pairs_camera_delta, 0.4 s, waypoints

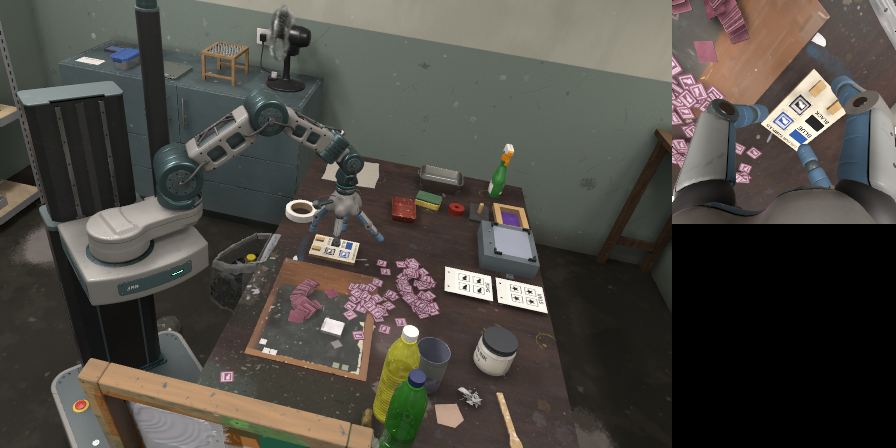R 14 33 1558, -9 82 56, 23 -53 81, 63, tips 0 -41 158, 89 0 157, 0 41 157, -124 0 138. Camera 1006, 12 -81 -57

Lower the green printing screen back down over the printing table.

position x=-36 y=+37 z=-106 rotation rx=-2.5 ry=+6.1 rz=+1.4 grip=+1 thumb thumb_x=+0 thumb_y=+1 thumb_z=+0 index index_x=-7 index_y=+0 index_z=+0 middle middle_x=+0 middle_y=+0 middle_z=+0 ring ring_x=+0 ring_y=+0 ring_z=+0
